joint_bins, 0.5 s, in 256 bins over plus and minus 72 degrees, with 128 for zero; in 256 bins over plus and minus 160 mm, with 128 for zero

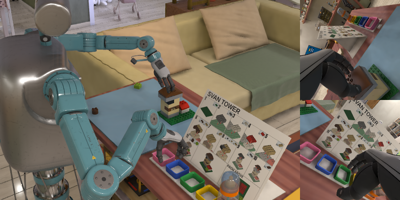R joints -3 60 -1 138 37 -77 42, 385 -321 948, 0 0 -100, 100 0 0, 57, tips 15 10 124, 21 83 125, 4 83 125. L joints 73 32 -67 78 85 -58 -50, 593 117 970, 28 4 -96, -14 99 0, 41, tips 15 -19 124, 21 -74 125, 4 -75 125. Torso joints 338. Base. Camera -181 -1330 1852, 37 78 -50, 90 -43 1

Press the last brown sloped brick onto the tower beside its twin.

128 128 128 128 128 128 128 152 128 128 128 128 128 128 128 128 128 125 130 125 136 117 135 134 99 128 131 128 128 126 128 128 128 129 128 128 128 128
